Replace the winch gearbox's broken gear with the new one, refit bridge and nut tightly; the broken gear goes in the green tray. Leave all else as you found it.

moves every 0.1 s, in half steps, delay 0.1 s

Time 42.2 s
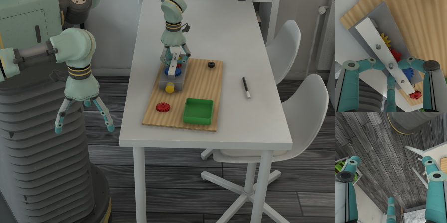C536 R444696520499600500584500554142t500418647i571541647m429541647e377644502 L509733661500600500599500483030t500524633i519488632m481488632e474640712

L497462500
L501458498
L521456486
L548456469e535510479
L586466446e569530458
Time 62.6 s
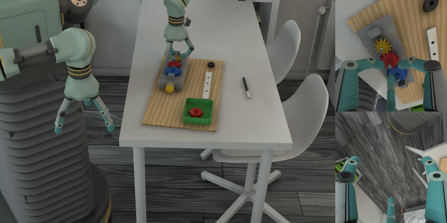C536 R444696520500600500584500554142t500418647i571541647m429541647e377644502 L513728663500600500600500494037t500527632i523487632m477487632e474633709

L606486418500510500500
L611504411500512500500
L603530418500510500500
L586560430498510499500
L562578450
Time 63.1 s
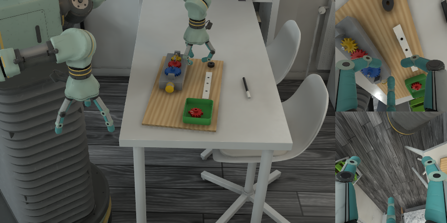C536 R444696520499600500584500554142t500418647i571541647m429541647e377644502 L533726648500600500599500487046t500531633i527485632m473484632e490641698

L536580470
L518560486
L504536495
hold
hold
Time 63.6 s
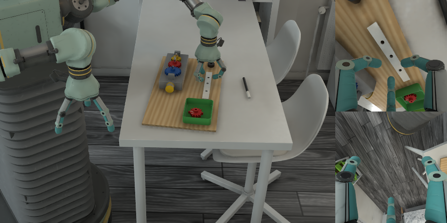C536 R444696520499600500584500554142t500418647i571541647m429541647e377644501 L541739641500600500599500484046t500531633i527485632m473484632e498653691

hold
hold
L497514500
L497532500502502501500
L494540501
